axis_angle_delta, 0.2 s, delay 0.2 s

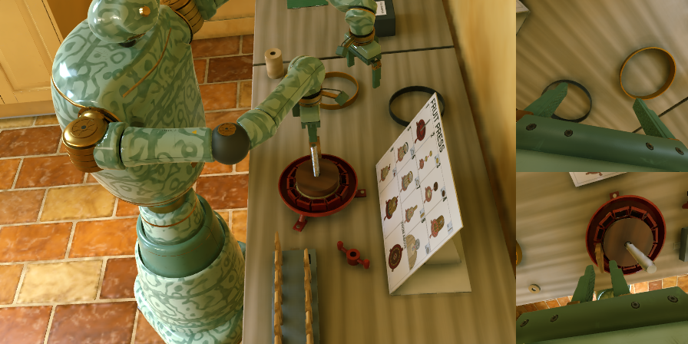R 441 125 187, 0 0 -100, 33 -94 0, 25. L 495 421 152, 0 0 -100, -79 62 0, 110. Base. Camera 930 -1069 1489, -33 59 -74, 93 35 -13

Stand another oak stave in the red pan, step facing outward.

right position: -3.2 -7.0 2.4; rotation: -0.47 0.86 -0.21 0.2
left position: 0.0 0.0 0.0
base: 0.0 0.0 0.0
